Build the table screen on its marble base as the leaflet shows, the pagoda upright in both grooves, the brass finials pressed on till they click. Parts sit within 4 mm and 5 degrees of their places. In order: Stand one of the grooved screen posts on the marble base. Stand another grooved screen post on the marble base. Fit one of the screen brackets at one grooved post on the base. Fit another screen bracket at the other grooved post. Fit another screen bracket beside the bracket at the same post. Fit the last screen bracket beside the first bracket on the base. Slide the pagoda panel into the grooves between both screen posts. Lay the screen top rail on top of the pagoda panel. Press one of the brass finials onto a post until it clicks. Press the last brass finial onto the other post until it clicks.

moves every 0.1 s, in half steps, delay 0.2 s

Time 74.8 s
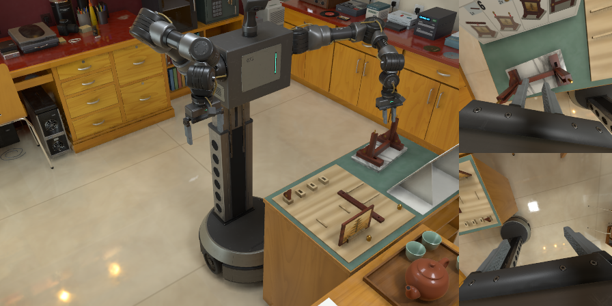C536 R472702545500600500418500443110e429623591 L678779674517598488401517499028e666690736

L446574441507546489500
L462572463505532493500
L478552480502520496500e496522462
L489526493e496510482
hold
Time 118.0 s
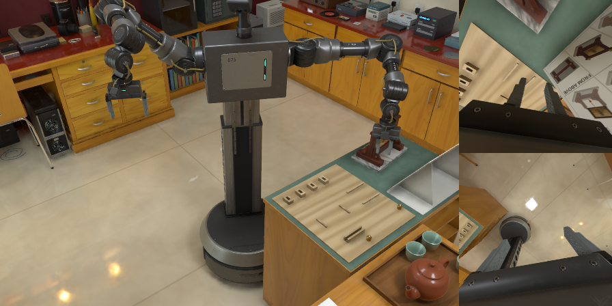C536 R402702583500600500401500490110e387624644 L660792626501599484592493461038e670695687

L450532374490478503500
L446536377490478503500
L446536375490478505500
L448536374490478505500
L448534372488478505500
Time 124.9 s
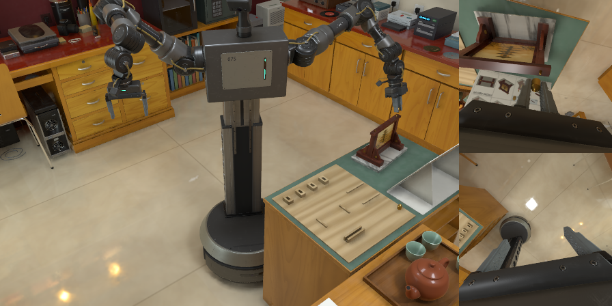C536 R402702583500600500401500490110e386623644 L701779705519594472582500557018e647669746

hold
hold
hold
hold
hold
hold
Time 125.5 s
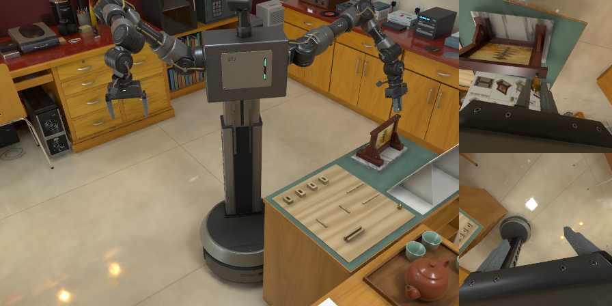C536 R402702583500600500401500490110e386623644 L701780705520594472582500557018e648669746

L500504500
L500508500
L500510500
L500510500
L500512500
L500512500
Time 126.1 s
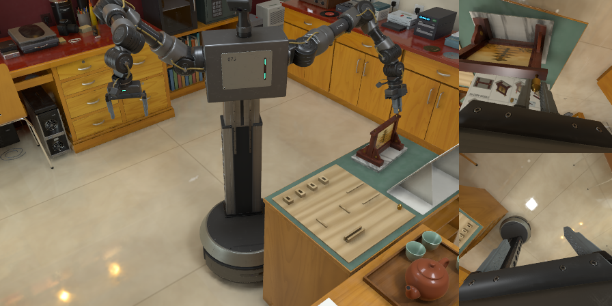C536 R402702583500600500401500490110e386623644 L701782705520594472582500557018e648671746

L500512500
L500512500
L500512500
L500512500
L500512500
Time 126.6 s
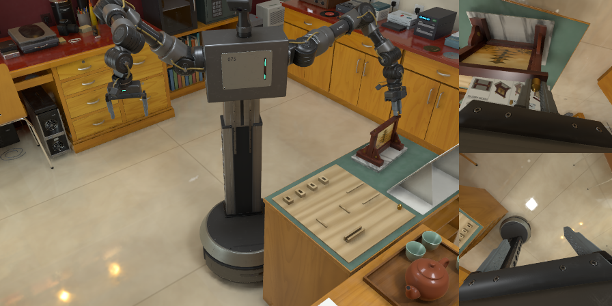C536 R402702583500600500401500490110e386623644 L701785705520594472582500557018e649673745

L498514502
L498518502
L500524500
L500526500
L500526500
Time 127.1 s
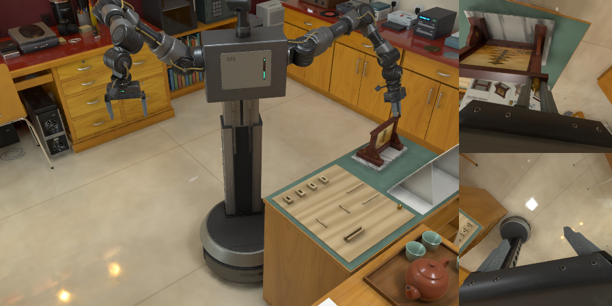C536 R401702583500600500401500490110e386623644 L701786705521593471582499557018e649674745

L504504502500500500500
L502504502500500502500
hold
L500504500
hold
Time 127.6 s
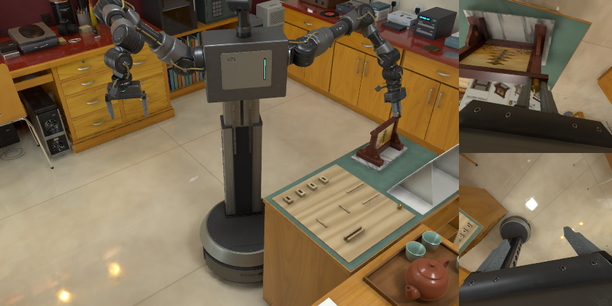C536 R402702583500600500401500490110e386623644 L701786705520594471582500557018e649674746

hold
hold
L502502500500500500500
hold
hold
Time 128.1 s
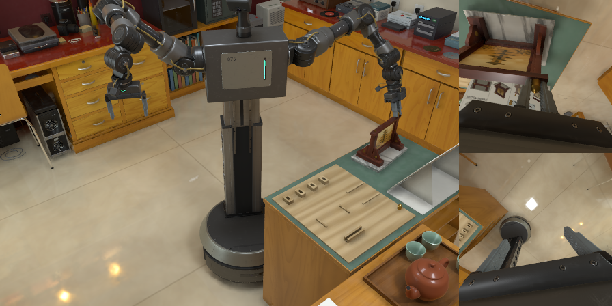C536 R402702583500600500401500490110e386623644 L701786705520594471582500557018e649674746

hold
L500502500500500500520
hold
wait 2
L500502500
L496496502
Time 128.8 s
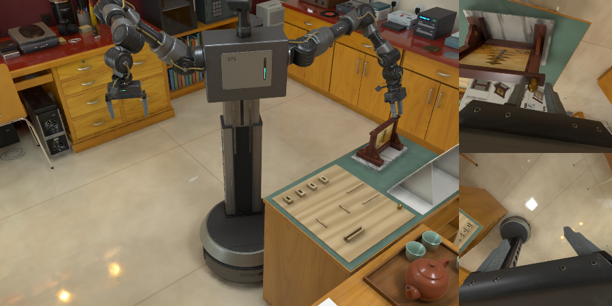C536 R402702583500600500401500490110e386623644 L701786705521593471582500557037e649674746

L494486505502500502500
L491470507502504502500
L489454507504508500500
L484454504509524493500
L482462496515540489500
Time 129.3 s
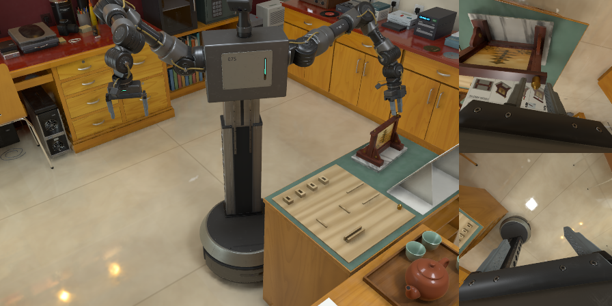C536 R402702583500600500401500490110e386623644 L700781706519594472583499555038e647669746

L483478486521560484500
L484490477525572484500
L485498473527580483500
L488500475529582485500
L488502477529584485500
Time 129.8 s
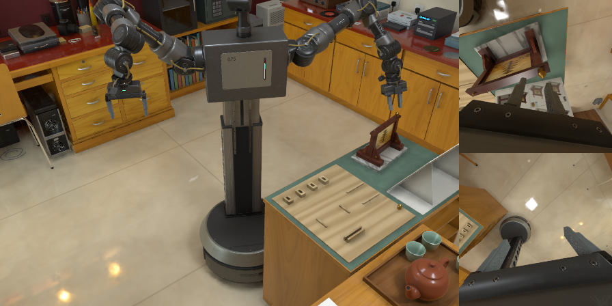C536 R402702583500600500401500490110e386623644 L695775702519596480598482504038e649659739

L490502479529584487500
L492502479527584489500
L494502478527584491500
L496502478527580493500
L498502480526574496500
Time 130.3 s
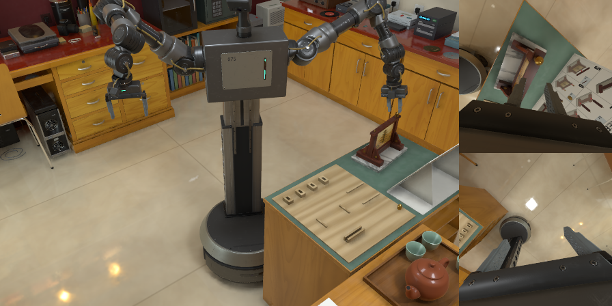C536 R402702583500600500401500490110e386623644 L693776697518598490571480433038e655654726

L499502486520558496500
L499500492512540499500
L500500496506520499500
L500500498502508500500
L500500500
